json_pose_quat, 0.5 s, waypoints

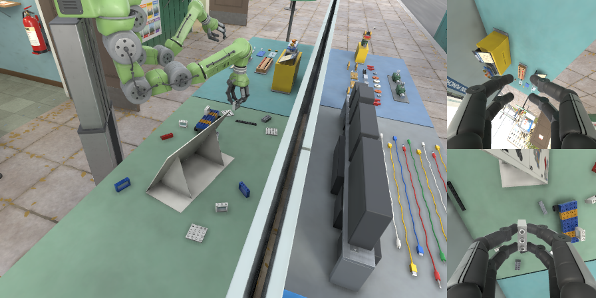R 549 -55 245, -1 -2 -100, -70 72 0, 8, tips 18 -11 145, 18 14 146, -18 13 145, -18 -11 145. L 562 498 396, 63 39 -67, -77 43 -47, 26, tips 19 21 146, 18 -21 146, -18 -21 147, -18 21 146. Base. Camera 230 -1220 880, 18 77 -61, 98 -19 5
{"right": {"position": [0.549, -0.055, 0.245], "rotation": [0.010, 0.377, -0.926, 0.006], "gripper": 0.008, "thumb": [0.018, -0.011, 0.145], "index": [0.018, 0.014, 0.146], "middle": [-0.018, 0.013, 0.145], "ring": [-0.018, -0.011, 0.145]}, "left": {"position": [0.562, 0.498, 0.396], "rotation": [0.404, -0.533, 0.742, -0.027], "gripper": 0.026, "thumb": [0.019, 0.021, 0.146], "index": [0.018, -0.021, 0.146], "middle": [-0.018, -0.021, 0.147], "ring": [-0.018, 0.021, 0.146]}, "base": [0.000, 0.000, 0.000]}

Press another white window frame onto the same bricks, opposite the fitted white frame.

{"right": {"position": [0.496, 0.118, 0.177], "rotation": [0.010, 0.475, -0.880, 0.002], "gripper": 0.000, "thumb": [0.018, 0.020, 0.126], "index": [0.018, -0.029, 0.114], "middle": [-0.018, -0.029, 0.116], "ring": [-0.018, 0.030, 0.115]}, "left": {"index": [0.018, -0.021, 0.147]}}
